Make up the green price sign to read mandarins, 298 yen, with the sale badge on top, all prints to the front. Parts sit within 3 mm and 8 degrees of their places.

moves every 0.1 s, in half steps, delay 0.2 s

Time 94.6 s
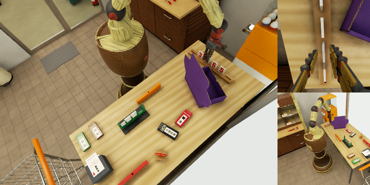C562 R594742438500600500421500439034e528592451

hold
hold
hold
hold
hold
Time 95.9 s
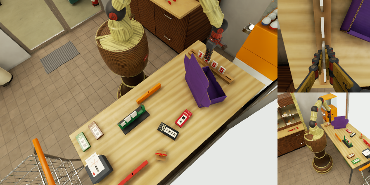C562 R594742438499600500421500439005e528592451

R496442499
R488416500500502498500
R476408501500504500500
R458408503500508500500
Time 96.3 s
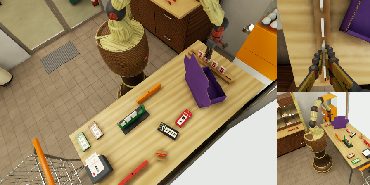C562 R594737438500600500421500439005e525589451

R441418502500512502500
R419436503498516500500
R404452501498520500500
R392470500496524499500
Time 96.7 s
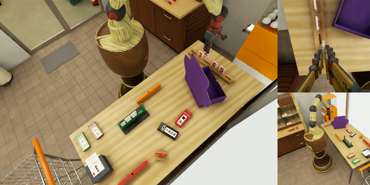C562 R587720438501600500418501443005e514575453

R387480497494524499500
R384488491494526499500
R385490487491526498500
R386492483491526498500
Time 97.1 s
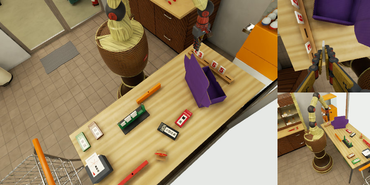C562 R567713438502600497410501456005e499563455

R387490478489526498500
R386488474490526500500
R388488470488528500500
R390490463490528500500
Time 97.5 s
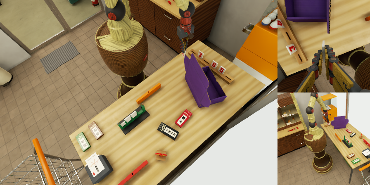C562 R544711435504599491404501473005e484556457

R391490457490528502500e434490506
R394488452492528502500
R395488448492528502500
R398486441494530501500
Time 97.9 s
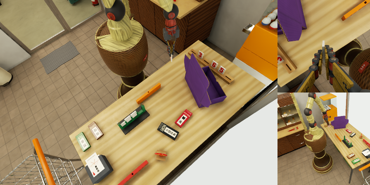C562 R522710428502599484400501492005e469552458

R401490437496530503500
R406490430499530504500
R411490425500532502500
R417490417504532501500
